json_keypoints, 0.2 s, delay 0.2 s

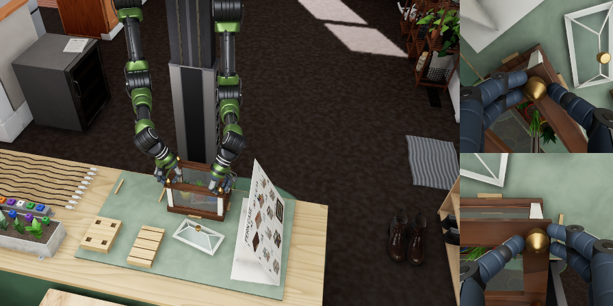R 605 95 1029, 0 -2 -100, 11 -99 2, 25, tips 0 -21 145, 12 20 146, -12 21 147. L 606 320 1030, -1 0 -100, 82 -57 -1, 23, tips 0 20 145, 12 -18 146, -12 -22 147. Base. Camera 1686 591 2301, -71 -15 -69, -22 97 1
{"right": {"points": [605.4, 97.4, 1149.4, 602.8, 117.5, 1029.0, 607.8, 72.8, 1029.8], "thumb": [0.0, -21.4, 145.0], "index": [11.5, 19.8, 145.9], "middle": [-11.5, 21.4, 146.5]}, "left": {"points": [607.2, 319.9, 1149.5, 623.4, 307.7, 1029.3, 588.1, 332.5, 1029.8], "thumb": [0.0, 20.2, 144.6], "index": [11.5, -18.4, 145.9], "middle": [-11.5, -21.7, 146.8]}, "base": [0.0, 0.0, 0.000]}

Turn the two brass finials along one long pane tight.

{"right": {"points": [605.2, 96.9, 1150.2, 592.6, 110.7, 1030.3, 616.8, 82.8, 1030.2], "thumb": [0.0, -17.3, 145.2], "index": [11.5, 15.9, 146.1], "middle": [-11.5, 16.3, 146.5]}, "left": {"points": [606.5, 320.3, 1150.8, 627.8, 319.7, 1030.9, 586.7, 320.2, 1030.6], "thumb": [0.0, 20.9, 145.8], "index": [11.5, -19.3, 147.1], "middle": [-11.5, -19.9, 146.8]}, "base": [0.1, 0.0, 0.000]}
